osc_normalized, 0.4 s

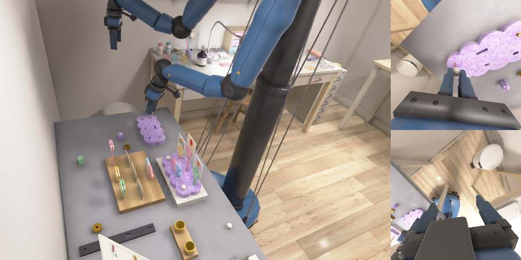R 539 -374 249, 0 0 -100, -14 -99 0, 94. L 385 -79 63, 19 -10 -98, 50 87 1, 17. Base. Camera 464 910 742, -23 -76 -61, -97 18 14

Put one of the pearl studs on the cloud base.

[0.000, 0.000, 0.000, 0.000, 0.000, 0.000, -1.00, -0.014, -0.019, -0.022, 0.002, 0.000, -0.010, 1.00, 0.000, 0.000, 0.000]
